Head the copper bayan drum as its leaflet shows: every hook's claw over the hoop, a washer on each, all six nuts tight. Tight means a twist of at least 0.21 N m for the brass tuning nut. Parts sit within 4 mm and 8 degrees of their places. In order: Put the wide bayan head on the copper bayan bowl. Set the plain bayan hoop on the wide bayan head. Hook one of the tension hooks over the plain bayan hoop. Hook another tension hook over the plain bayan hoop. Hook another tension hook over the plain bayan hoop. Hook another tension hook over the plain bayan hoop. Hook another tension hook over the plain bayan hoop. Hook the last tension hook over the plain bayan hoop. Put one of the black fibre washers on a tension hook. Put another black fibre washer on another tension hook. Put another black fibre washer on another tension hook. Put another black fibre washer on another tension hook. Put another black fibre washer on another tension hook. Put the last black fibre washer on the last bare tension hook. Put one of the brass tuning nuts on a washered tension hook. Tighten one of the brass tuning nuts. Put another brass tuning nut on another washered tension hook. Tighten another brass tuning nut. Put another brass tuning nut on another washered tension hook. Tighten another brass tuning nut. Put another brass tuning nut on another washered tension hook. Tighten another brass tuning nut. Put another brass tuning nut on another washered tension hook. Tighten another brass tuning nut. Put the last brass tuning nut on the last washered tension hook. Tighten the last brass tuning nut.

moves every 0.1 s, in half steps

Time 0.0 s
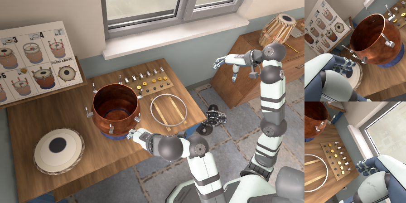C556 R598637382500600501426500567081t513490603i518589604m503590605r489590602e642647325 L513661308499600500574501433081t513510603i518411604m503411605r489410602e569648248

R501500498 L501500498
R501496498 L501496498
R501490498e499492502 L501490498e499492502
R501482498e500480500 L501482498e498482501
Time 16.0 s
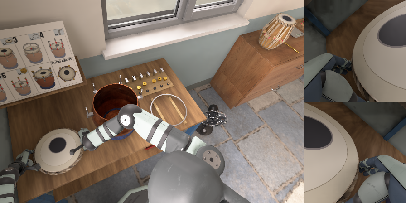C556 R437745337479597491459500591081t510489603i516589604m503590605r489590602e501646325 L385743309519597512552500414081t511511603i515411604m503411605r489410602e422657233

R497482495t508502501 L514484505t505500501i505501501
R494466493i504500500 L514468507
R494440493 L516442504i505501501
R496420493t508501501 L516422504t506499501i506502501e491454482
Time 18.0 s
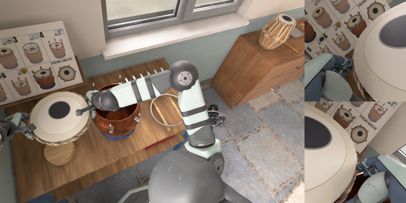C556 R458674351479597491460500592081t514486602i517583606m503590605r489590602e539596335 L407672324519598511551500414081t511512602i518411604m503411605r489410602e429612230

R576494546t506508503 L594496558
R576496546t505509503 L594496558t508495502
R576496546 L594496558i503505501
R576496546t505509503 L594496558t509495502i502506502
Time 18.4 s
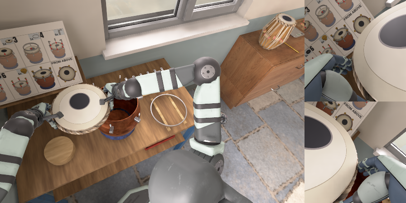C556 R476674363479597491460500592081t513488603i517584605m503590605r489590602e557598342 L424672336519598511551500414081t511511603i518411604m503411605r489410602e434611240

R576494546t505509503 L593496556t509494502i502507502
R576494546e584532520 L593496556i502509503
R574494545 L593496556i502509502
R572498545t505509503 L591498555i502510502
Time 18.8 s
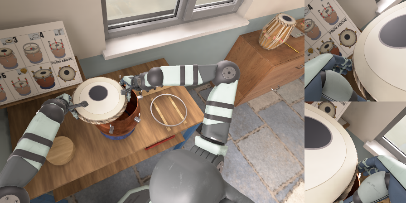C556 R493674375480597491460501592081t513489603i517584605m503590605r489590602e577604346 L441672348519598511551500414081t512512603i518412605m503411605r489410602e443610252

R564512541502498501500 L583512549t509493502i502510502
R554528532 L573530541t509492502i502510502
R529542515 L548546525t509492502i502510502
R505548503t506509503 L525552510i502511503e504536524
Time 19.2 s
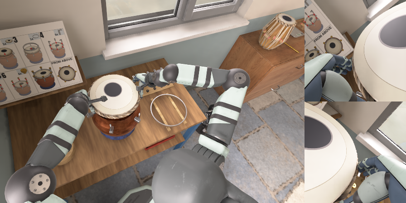C556 R506680383479597491460500592081t512489603i517584605m503590605r489590602e589613348 L454678357519598511551500414081t512512603i518414605m503411605r489410602e451614262

R494542493 L513548501t509491503e496534516
R491530490 L510532499t509490503
R493514489 L514514498i502511502
L516502500
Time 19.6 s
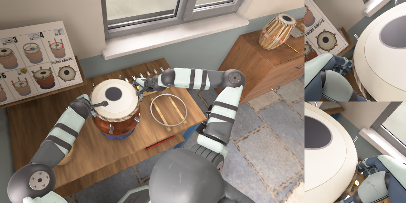C556 R506688383480598491460500592081t512489603i518584605m503590605r489590602e588616350 L454686357519598511551500414081t512512603i518415605m503411605r489410602e449618263

Lt510489503
Rt507509503
hold
R492494492 L510498499
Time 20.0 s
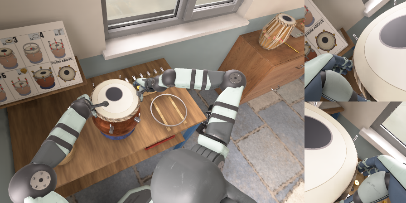C556 R506688383480598491460500592081t512489603i518584605m503590605r489590602e589616350 L454686357519598511551500414081t513511603i518416605m503411605r489410602e449618263

R495494495499498502500 L508500498t510488503
R499496498496498501500 L504500499498500499500
R499496498i502491502 L501502498497500497500i502510502
R499496498498498501500 L501502498t507490502
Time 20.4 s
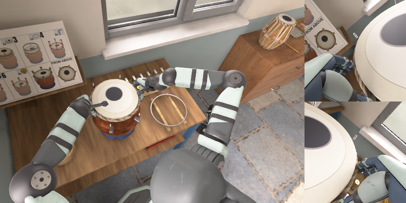C556 R507688384480597489460502591081t514491604i518583606m503590605r489590602e589617350 L454687357520598510551498414081t515508604i518418606m503411605r489410602e449619264

R499496496 L501500496499502498500i501507501
Lt505493501
Rt504505501i501493501 L506496498t504495501i500505501
Rt503504501 Lt503497500
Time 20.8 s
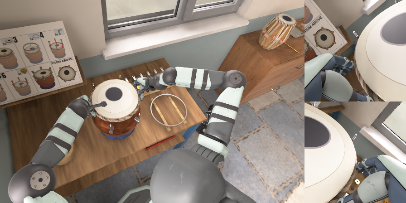C556 R507689384481597489459502591080t515493604i519581606m503590605r489590602e589617350 L453687356521597509551497414078t516506605i518420606m503411605r489410602e449619263

Lt503497500
Rt502503501i500494501 Lt503498500
Lt503499500i500505501
Rt502503501i500495501 Lt502500499i500504501
Rt502503501 Li500503500
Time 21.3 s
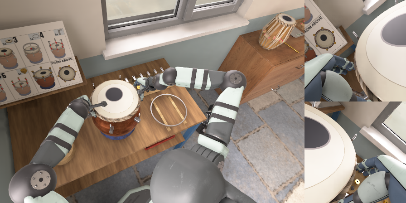C556 R507689384481597489459503591081t514491604i517579607m503590605r489590602e589617350 L453687356521597509551498414079t514508603i517421607m503411605r489410602e449619263

Ri501496501 Li501501500
Rt502503501 Lt504498500i501500499
Ri501497501 Lt503498501i502499500
Rt501502500i501497500 Lt504498501
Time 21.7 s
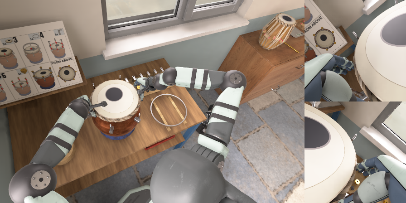C556 R507689384480597489459503591081t513491604i517580607m503590605r489590602e589617350 L453687356521597509551498414080t514507603i517420606m503411605r489410602e449619263

Ri501498500
Ri501499500 Lt503499500
L505496497500500500500t502499500
Rt502501500i502499500 Li501501500
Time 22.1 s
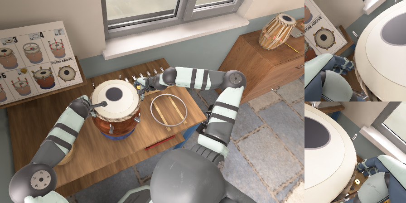C556 R507689384480597489459502591081t513491603i517581606m503590605r489590602e589617350 L453687356520597509551497414079t514507603i518419606m503411605r489410602e449619264

Rt502500500i502499500
L504496499
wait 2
R500500494 L504498493i501502501
R502504491498500501500 L504502491499500498500
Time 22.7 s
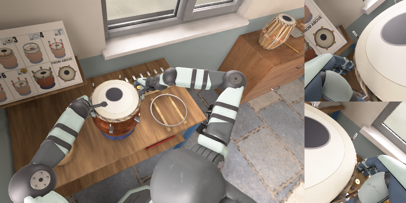C556 R507689384480597488459503591081t513491603i518581606m503590605r489590602e589617350 L453687356521597509551497414079t514507603i518419606m503411605r489410602e449619263

R502506493t501501501 L502506491i501501500
R503510495 L500510494t502499500i501499499
R503512497t501502500i501498500 L498512494i501498499
R503512497t501502500 L497514495i501500500
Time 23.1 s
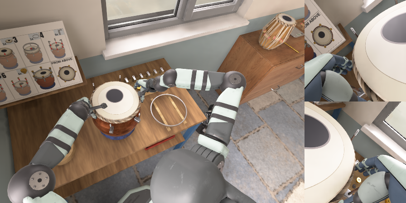C556 R508692384480597488459503591080t514492604i518580606m503590605r489590602e590618350 L453690355521597509551496414079t515506603i518418606m503411605r489410602e448620263

R504510499t500499500i500498501 L497512495i500497500
R504508499t499497499i499497501 L494510493t499501501i499495499
R508496500i499506499 L492496492t498502500i499493498
R511480501i499509498 L490480492t498503500
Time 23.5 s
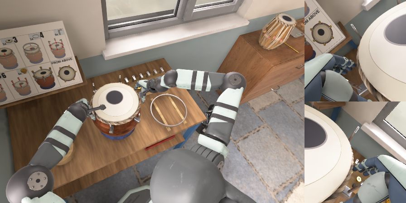C556 R509693385480597488459503591081t513490603i518581606m503590605r489590602e591620350 L452691354521597509551496414081t514507604i518413605m503411605r489410602e447621263

R508456500i500510498 L492454494t498503500
R506436498e508486490 L497436495
R503426497i500502499 L497428495
R503430497 L499428496
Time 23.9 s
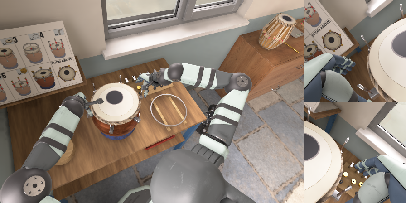C556 R510679385480597488459503591081t513490603i518587605m503590605r489590602e593617348 L451677354521597509551497414081t513510603i518411604m503411605r489410602e448615260

R501440498 L499440496
R501456498e497490497 L499458496
R501476498 L499476496
hold
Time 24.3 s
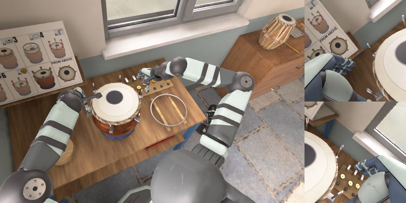C556 R511672385480597488459503591081t513490603i518586605m503590605r489590602e594614347 L451670354521597509551496414081t513510603i518411604m503411605r489410602e450610259

hold
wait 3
R499498496 L499500496
R498498494 L497500495
hold
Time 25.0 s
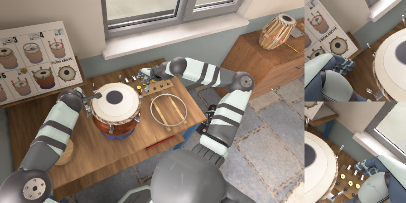C556 R510672385480597488459503591081t513490603i518586605m503590605r489590602e594614346 L450670354521597509551496414081t513510603i518411604m503411605r489410602e450610259

hold
L501498496
hold
hold
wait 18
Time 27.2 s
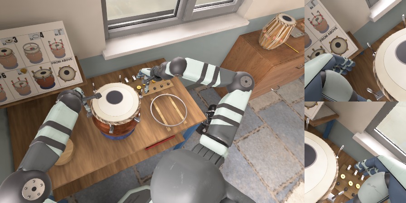C556 R510672385480597488459503591081t513490603i518587605m503590605r489590602e594614346 L450670353521597509551496414081t513510603i518411604m503411605r489410602e450610259

B499498499
B496490496
B492480492
B487470489
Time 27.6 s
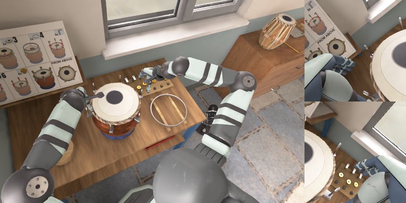C556 R515672386481597488460503592081t513490603i518587605m503590605r489590602e599614348 L454670356522597509550496413081t513510603i518411604m503411605r489410602e454610262

R511500503 B484461485
B481453482
B478449480
B476446479
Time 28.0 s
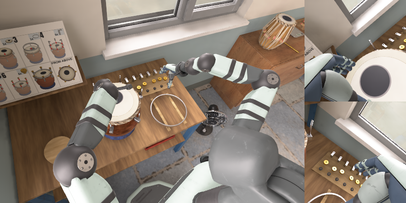C556 R543672397480597489465503594081t513490603i518587605m503590605r489590602e624614353 L481670369522597507545496411081t513510603i518411604m503411605r489410602e475610275

B476445478
B477447479
B479450480
B481455482
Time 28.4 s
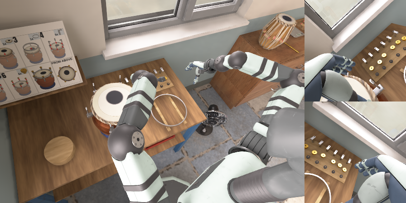C556 R578672406479597490471503596081t513490603i518588605m503590605r489590602e655614357 L514670382522597506539497408081t513510603i518411604m503411605r489410602e501610288

B484462485
B488471489
B492481492
B496491496
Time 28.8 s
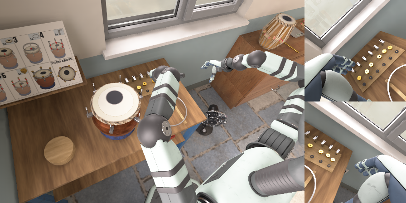C556 R597672410478597491475503597081t513490603i518588605m503590605r489590602e672614359 L533670389522597505536497407081t513510603i518411604m503411605r489410602e516610295

hold
hold
hold
hold
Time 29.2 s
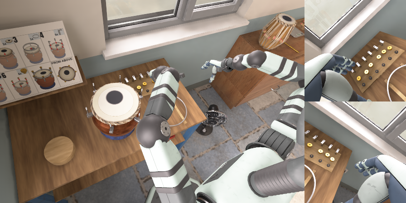C556 R596672410479597491475503597081t513490603i518588605m503590605r489590602e672614359 L532670389523597505536496407081t513510603i518411604m503411605r489410602e516610296

hold
hold
hold
hold
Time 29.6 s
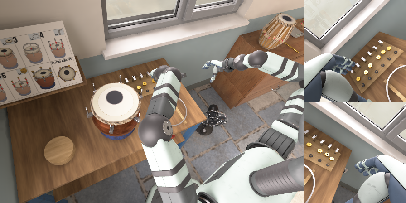C556 R597672410478597491475503597081t513490603i518588605m503590605r489590602e673614359 L533670389522597505536497407081t513510603i518411604m503411605r489410602e517610296

R486500495502494499500 L498504484502494499500
R478506493502486501500 L500512469504488499500
R469524492502482501500 L498530459504482499500
R465546491503480503500 L497554455504480501500
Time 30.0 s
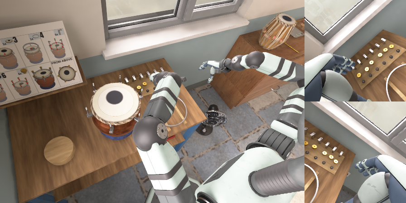C556 R593674409479597490467502594081t513490603i518588605m503590605r489590602e671614360 L532673384522597509543498410081t513510603i518411604m503411605r489410602e513609293

R471570493502484501500 L497578466504486501500
R483586496502490501500 L498590478502490499500
R491594498 L501596487
R497596497501498502500 L502598493
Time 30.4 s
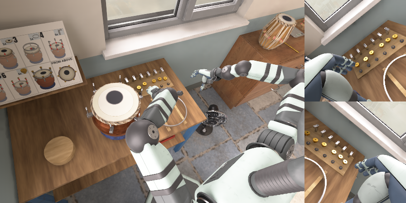C556 R588692409479597490459500591081t513490603i518588605m503590605r489590602e669620364 L532692380521597512551500414081t513510603i518411604m503411605r489410602e509616295

R499594496 L501596496e494564524
R501592496 L500592494
R499586496 L498586494
R499576498 L499576496
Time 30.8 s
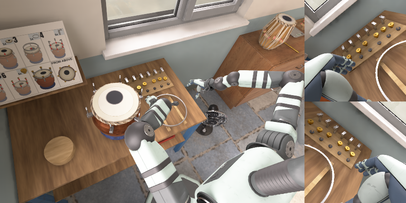C556 R588713409478597490458500591081t513490603i518588605m503590605r489590602e665627369 L532713379521597512551500414081t513510603i518411604m503411605r489410602e508629299

R499564498 L501564498
R499552498 L501552498
R499538496 L499538496
R501524496e493518506 L499526496
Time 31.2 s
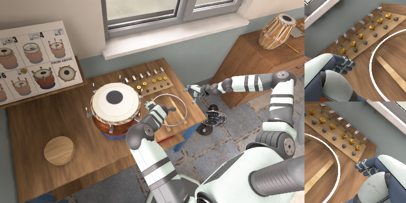C556 R588725409479597490458500591081t513490603i518588605m503590605r489590602e661632372 L532725379521597512551500414081t513510603i518411604m503411605r489410602e509637301

R501510498 L501514496
R501502498
L499498498
hold
hold
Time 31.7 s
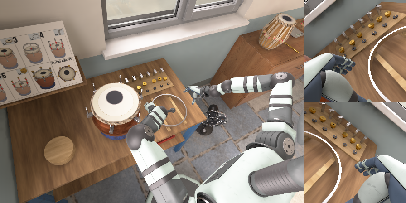C556 R589727409478597490458500591081t513490603i518588605m503590605r489590602e661634372 L532727379521597512551500414081t513510603i518411604m503411605r489410602e509638302

hold
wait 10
R498518499 L500516500
R496542501 L499536502
R495560503 L497552505
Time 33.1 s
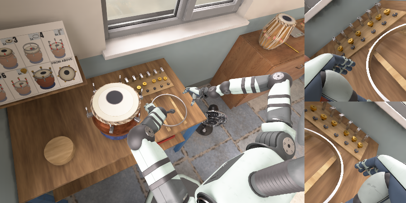C556 R588731409478597490458500591081t513490603i518588605m503590605r489590602e658636373 L532731380521597512551500414081t513510603i518411604m503411605r489410602e510641302

R495566503 L498558507
R496562499 L501556504
R497552497 L502548499
R495536495 L506534498
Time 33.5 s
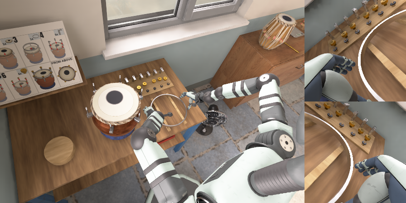C556 R588745410479597490458500591081t513490603i518588605m503590605r489590602e651643376 L532743381521597512551499414081t513510603i518411604m503411605r489410602e513651304

R492522494 L508522500
R490510492 L511510503
R487502491 L514502505
R490496492
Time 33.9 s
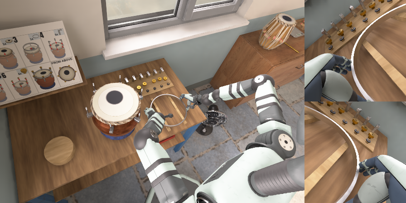C556 R586748409479597491459500591081t512490603i516588604m503590605r489590602e648645377 L534746382521597512551500414081t512510603i517411604m503411605r489410602e516654305

R492496494 L506498500t501500500
Ri503501500
Lt503500500i503501500
Rt502500500
Rt503500500i504501500 Li503501501
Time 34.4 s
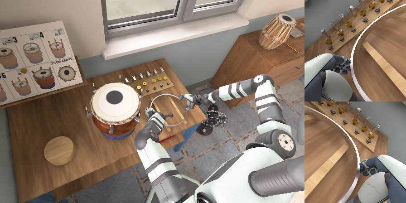C556 R586748409479597490459500591081t511490603i516590604m503590605r489590602e648645377 L534746383521597512551500414081t511511603i516411603m503411605r489410602e516654305

R495494495i504500500 L506496498t504499501i503503502
R492482494 L508484500i503503501
R492466494t504501500 L509466502i504503501
R492442494i504499501e521472494 L509442502t504498501e491466498
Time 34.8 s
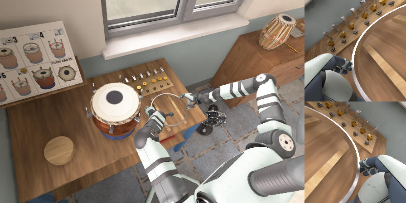C556 R586744409479597490459500591081t510490602i517590604m503590605r489590602e649643377 L534742383521597512551500414081t511513602i517412605m503411605r489410602e515652305

R492420494t506502501e516482498 L510424499t505496501i504501500e486454495
R492406494t506503501e528454489 L510408497
R492398492t507504501i504497501e529448484 L510400499t505495502
R492394492t507505501 L511396501t505495502i504499499
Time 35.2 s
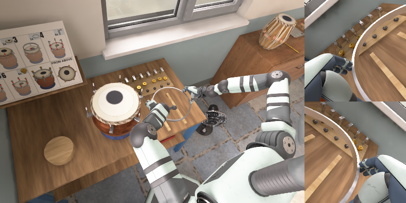C556 R585725408479597491459500591081t511491603i517590604m503590605r489590602e657634374 L534723383520597512552500414081t511513602i517413605m503411605r489410602e512639303

R494396491t508504501 L510400499t506495502
R492396494t508503501i504497501 L511398501i505498499
R492396492t508502500 L511398501t507494502
R492396492t508502501 L510396499
